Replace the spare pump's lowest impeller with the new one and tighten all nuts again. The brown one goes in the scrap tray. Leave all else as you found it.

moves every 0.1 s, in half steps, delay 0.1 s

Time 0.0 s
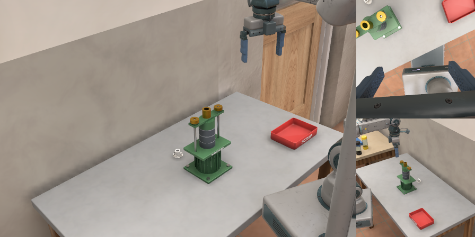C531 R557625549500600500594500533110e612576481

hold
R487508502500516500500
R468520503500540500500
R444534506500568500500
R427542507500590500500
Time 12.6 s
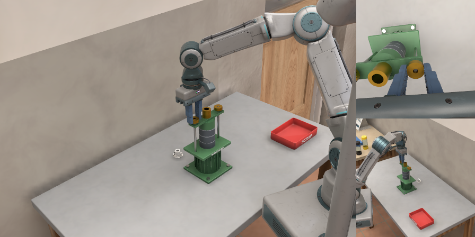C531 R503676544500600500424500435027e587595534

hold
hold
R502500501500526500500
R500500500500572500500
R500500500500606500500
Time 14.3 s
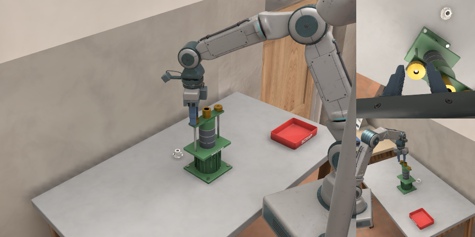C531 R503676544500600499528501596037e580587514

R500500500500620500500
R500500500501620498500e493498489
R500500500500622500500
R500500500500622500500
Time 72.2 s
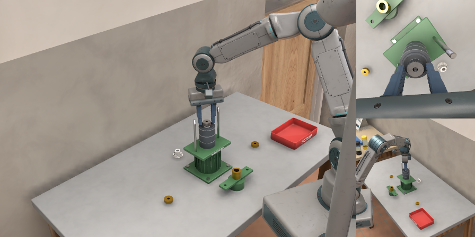C531 R514684554501600500401501485035e590592530

R501500498499508502500
R501500498500548500500
R500500500500590500500
R498500499500614500500
R500498500500620500500
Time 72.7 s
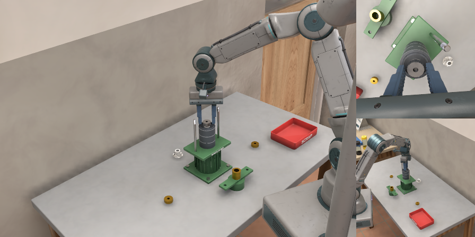C531 R514685554500600500401500517035e589591527

R502500499500622500500
R501500498500622500500
R500500500500620500500
R500498500500620500500
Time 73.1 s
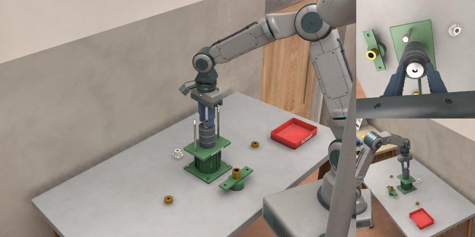C531 R514685554500600500448500586035e586588521

R500500500500620500500
R500500500498620499500
R500500500498620499500
R500500500500622500500
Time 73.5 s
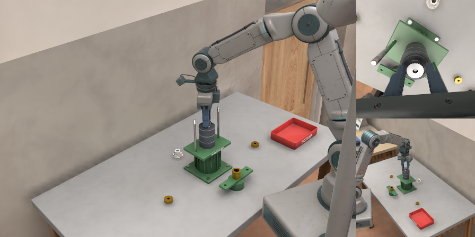C531 R514684554500600500530500595035e583587516

R500500500501622498500
R500500500498620499500
R500500500500620500500
R500500500500620500500
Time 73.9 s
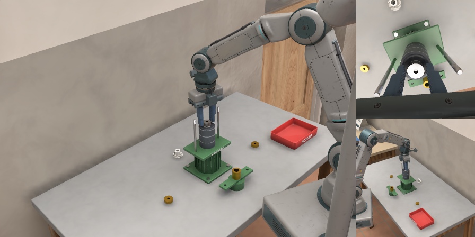C531 R514684554500600500592500539035e580587512

R501500498500620500500
R500500500500620500500
R500500500500622500500
R500500500500622500500
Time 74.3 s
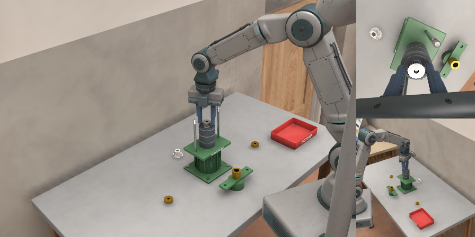C531 R514684554500600500590500457035e578586508

R500500500500620500500
R502500501500612500465
R500498500500574500500
R499500502500530500500
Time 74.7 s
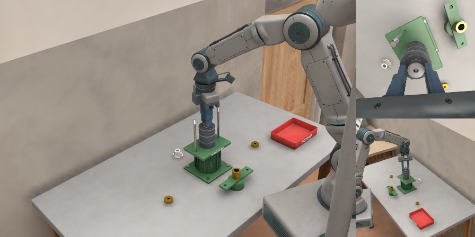C531 R514684554500600500528500404026e575586505

hold
R499500502500492500500
R499498502500450500500
R499498502500404500500
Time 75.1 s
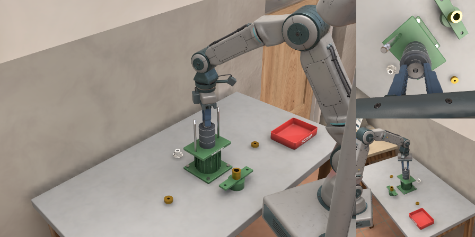C531 R514684554500600500516500401026e575586505

R499498502500378500500
R499498502500372500500e518500524
R499498502499372502500
R499498502499372502500
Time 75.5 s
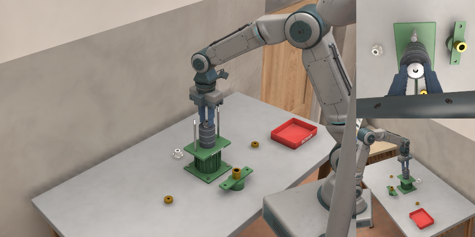C531 R514684554500600500579500439026e577586508

R499498502500372500500
R499498502502370501500
R499498504501370502500
R499498504499372502500
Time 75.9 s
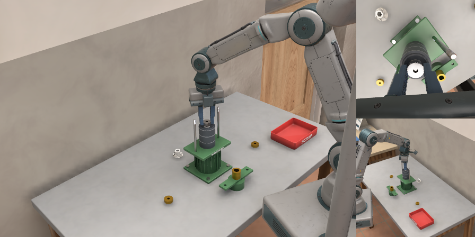C531 R514684554500600500597500523026e580587512

R499498504500372500500
R499498502502372501500
R499498502501372502500
R499498502499372502500
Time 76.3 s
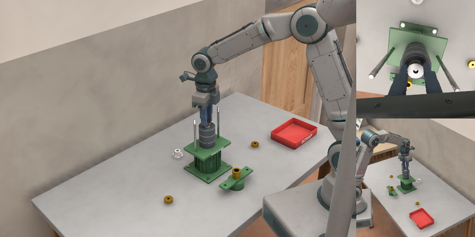C531 R514684554500600500543500590025e583587516

R499498502500374500500
R501498502502374501500
R501498502499374502500
R501498502500374500500
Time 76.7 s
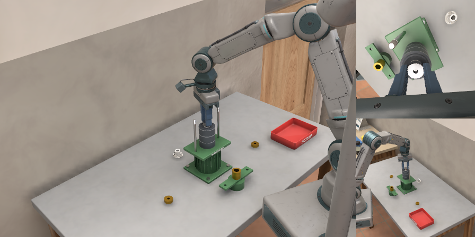C531 R514684554500600500456500590025e586588520

R501498504502374501500
R501498504501374502500e521512535
R499498504501374502500
R499498504501382502500
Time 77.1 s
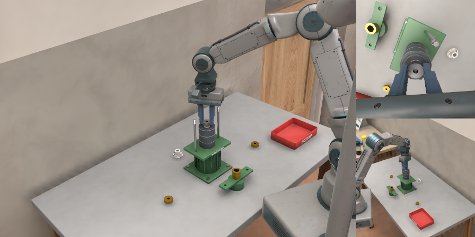C531 R514684554500600500402501522025e589590526

R499498504501422502500
hold
hold
hold
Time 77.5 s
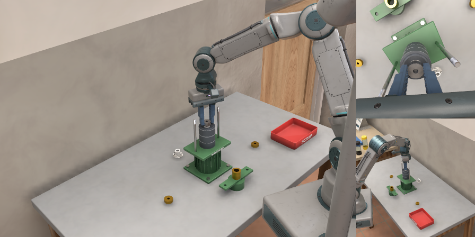C531 R514684553500600500406500466025e591592531

R499498504502500501510
hold
hold
R500498500499502502500
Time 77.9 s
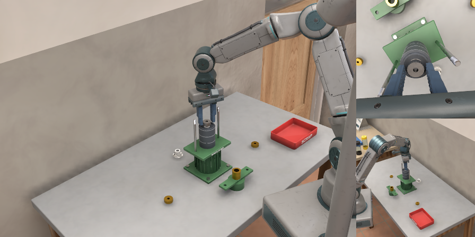C531 R514684554501600500406501466035e591592531

R500500500499526502500
R500500500500572500500
R501500498500606500500
R499500498500620500500
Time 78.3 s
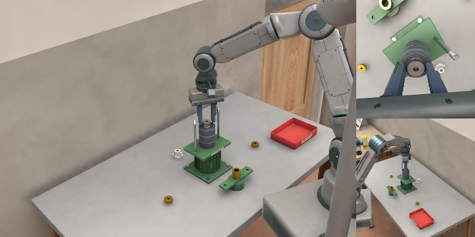C531 R514684554500600500401500487035e591591529

R500500500500620500500
R500500500498620499500
R500498500500620500500
R502500501500622500500
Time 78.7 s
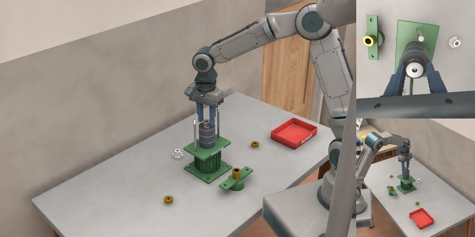C531 R513684554500600500425500566035e587589523

R500500500500622500500
R500500500498620499500
R500500500498620499500
R500500500500620500500
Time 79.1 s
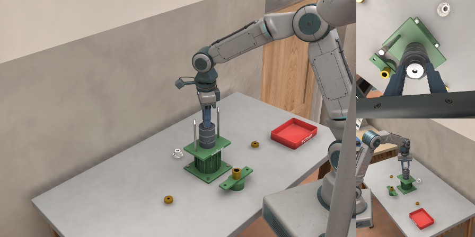C531 R514684554500600500501500600035e584587517

R501500498501620498500
R501500498501620498500
R500500500500622500500
R500500500500622500500
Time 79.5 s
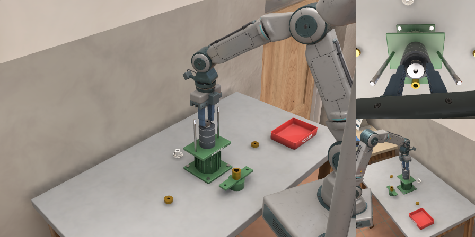C531 R514684554500600500576500565035e581587513

R500500500500620500500
R500500500500620500500
R500500500500620500500
R502500501500620500500
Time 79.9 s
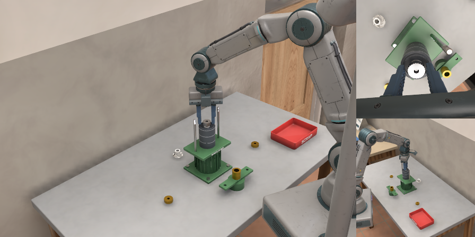C531 R513684554500600500599500485035e579586510

R500500500500620500500
R500500500500622500500
R500500500500596500465
R500500500500550500500
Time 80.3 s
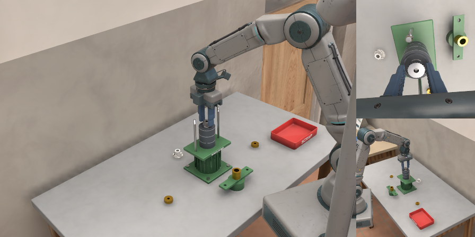C531 R514684554500600500554500416035e576586506

hold
hold
hold
hold
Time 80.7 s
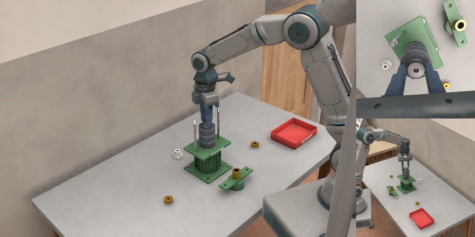C531 R514684554500600500534500406025e576586505

hold
hold
R499500502500474500500
R499498502500430500500
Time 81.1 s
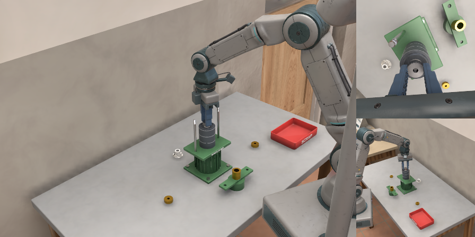C531 R514684554500600500535500406025e576586505

R501498502500394500500
R499498502500380500500
R499498502500376500500e516500524
R499498502499376502500
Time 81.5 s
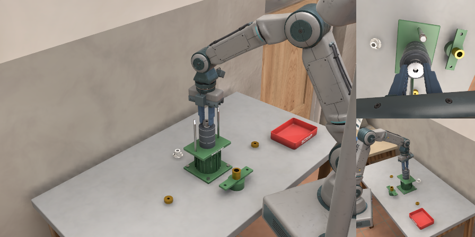C531 R514684554500600500588500453025e577586508

R499498504499378502500
R499498504500378500500
R499498504501378502500
R499498504501376502500
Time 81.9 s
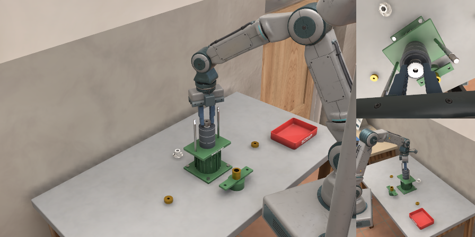C531 R514684554501600500593500536025e580586512

R499498504501376502500
R497498503499376502500
R497498503499378502500
R497498503499378502500
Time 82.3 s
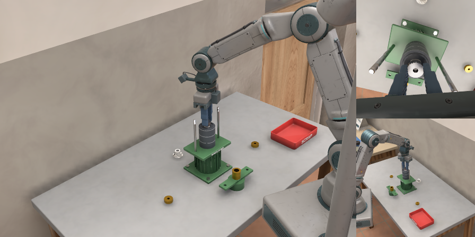C531 R514684554501600500534500594025e583587516

R497498503501378502500
R497498503499378502500
R498498501499376502500
R498498501499376502500
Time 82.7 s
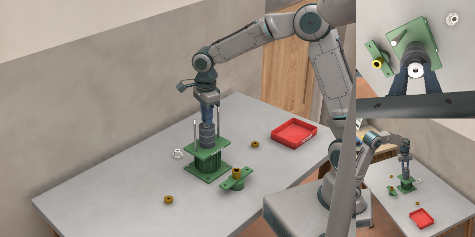C531 R514684554501600500452501588025e585588520

R498498501499378502500
R498496501499378502500
R499494502499378502500e523514534
R499494502499378502500
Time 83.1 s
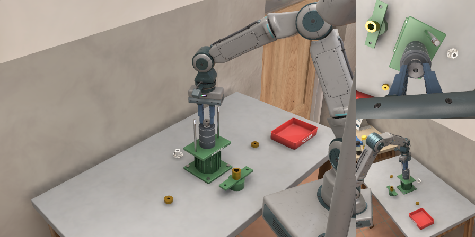C531 R514684554501600500402501520025e588590525

R499496502499404502500
R500498500500450500500
hold
hold
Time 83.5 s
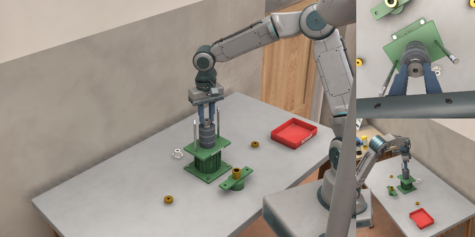C531 R514683554500600500406500466025e592592531

R500470500
R498446506
R493448531
R488478561500500500500
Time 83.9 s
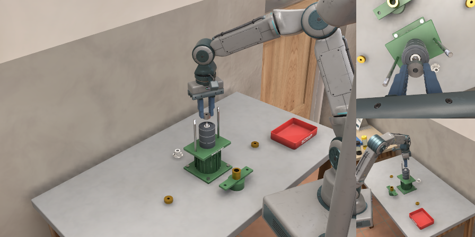C531 R513676555500600500406500466025e593591529

R483524578
R481564578
R483590570
R482596566
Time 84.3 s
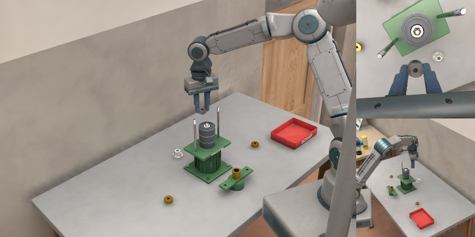C531 R510683570500600499406500466025e589598538

R485598562
R484600560
R487602559
R488602553
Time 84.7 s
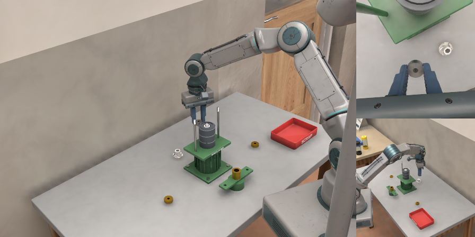C531 R507704583500600499406500466025e582611549

R490602547
R490598541
R491582529
R495562515
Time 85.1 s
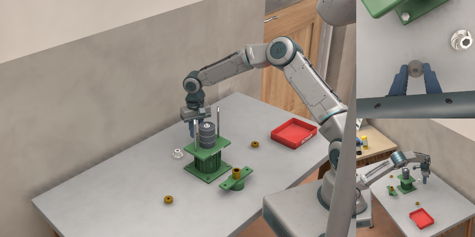C531 R505724592500600499406500466025e576625557

R500538506
R500522500
R501512498
R501508498
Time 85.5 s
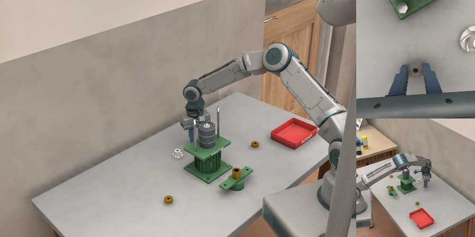C531 R505732593500600500406500466025e574631559

R500504500
hold
hold
R500504500500500500517
hold
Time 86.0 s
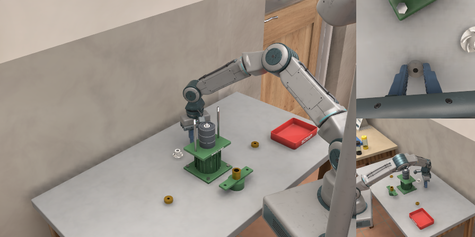C531 R505732593500600500406500466025e574632559

hold
hold
R502484501499504502500
R502458501500508500500
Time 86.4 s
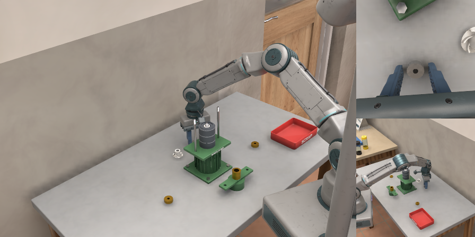C531 R505733593500600500406500466042e574632559

R501426498500516500530
R500402494500526500500
R503390490500536500500
R504386487500538500500
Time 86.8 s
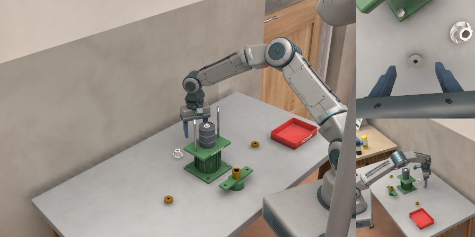C531 R505720593500600500403500477072e576624556

R504388480500538500500
R506388475498538499500e520444462
R510390467498540499500e520444460
R512394460500540500500e520442454
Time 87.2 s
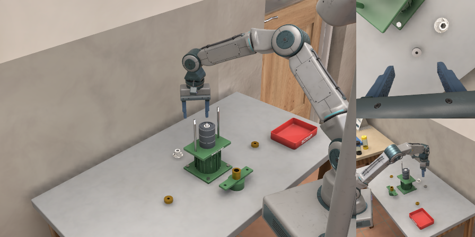C531 R506696589500600500400500504072e579612548

R513398450500538500500
R514404439498538499500
R517416428498538499500
R521434415501538498500
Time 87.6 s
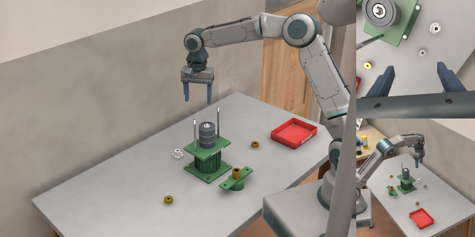C531 R508675579499600500405499532072e584599537

R524468405501538498500
R522514406498538499500
R519558424498538499500
R512586452498536499500
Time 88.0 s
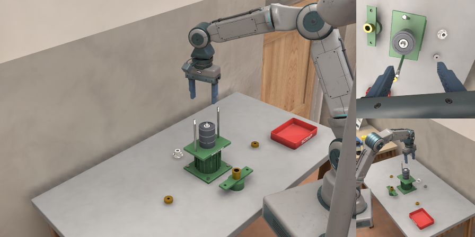C531 R512668561500600501417500556072e589589523

R506588475500530500500
R503574490500520500500
R501552496500512500500
R500534500
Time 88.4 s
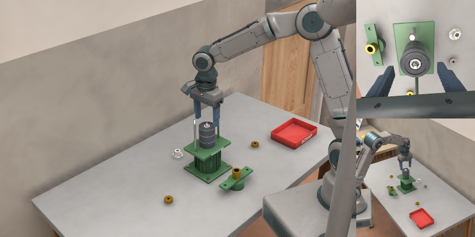C531 R514685554500600500431500573072e587589522

R499522502
R500510500
hold
hold
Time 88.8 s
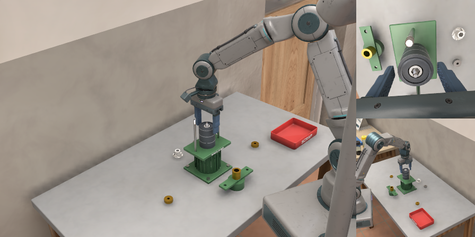C531 R514690554500600500433500574072e585590524

hold
R500500500500500500460
R500500500500500500460
R500500500500500500460
R500500500500500500490
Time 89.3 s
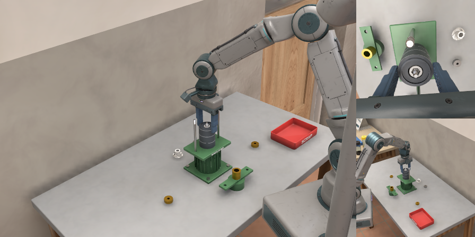C531 R514690554500600500433500574057e585590524

R500486500500500500490
R500460500500500500490
R502430501
R502406501
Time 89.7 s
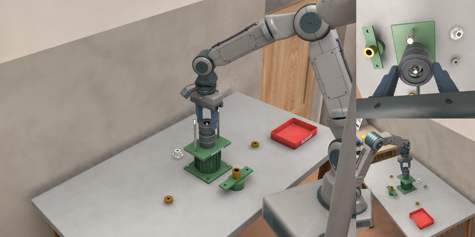C531 R514685554500600500433500574057e586589522

R505394504
R513390506
R529402515
R551418526
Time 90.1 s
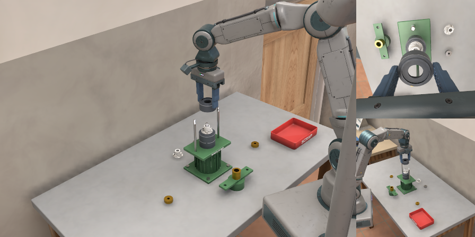C531 R516663555500600500433500574057e591585516

R568458537
R577510542
R571556540
R562580535
